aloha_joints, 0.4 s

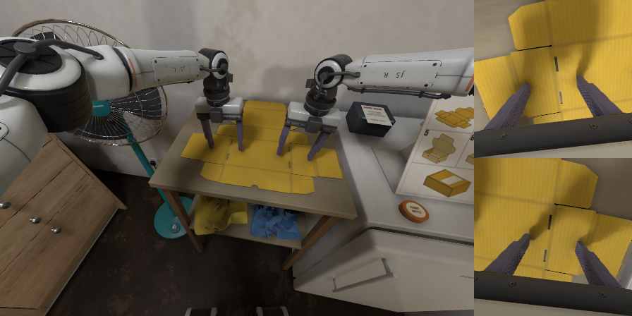R joints 106 33 -119 80 -69 70 -129, 544 -194 873, 1 8 -100, -19 -98 -8, 90. L joints 100 1 -117 48 -60 76 -151, 587 32 872, -2 -8 -100, -18 -98 8, 91. Torso joints 318. Base. Head -1 48. Camera 150 -1 1286, 67 -1 -74, -1 -100 0
[1.742, 0.025, -2.049, 0.830, -1.041, 1.320, -2.632, 0.71, 1.856, 0.569, -2.069, 1.402, -1.208, 1.227, -2.244, 0.70, 0.318, 0.000, 0.000, 0.000, -0.012, 0.831]

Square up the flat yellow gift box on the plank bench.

[1.722, 0.026, -2.055, 0.832, -1.054, 1.296, -2.631, 0.71, 1.832, 0.565, -2.073, 1.394, -1.221, 1.207, -2.245, 0.70, 0.318, 0.000, 0.000, 0.000, -0.012, 0.830]
